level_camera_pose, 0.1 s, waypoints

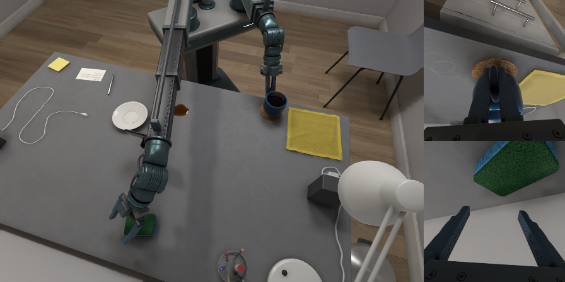R -280 724 96, -54 73 -42, 62 1 -78, 80. L 258 755 646, 8 87 -49, 99 0 17, 11. Camera 796, 0 87 49, 100 0 0
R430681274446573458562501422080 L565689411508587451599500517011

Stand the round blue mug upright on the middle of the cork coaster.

R430681274446573458563501422080 L565689411509586450599500517045
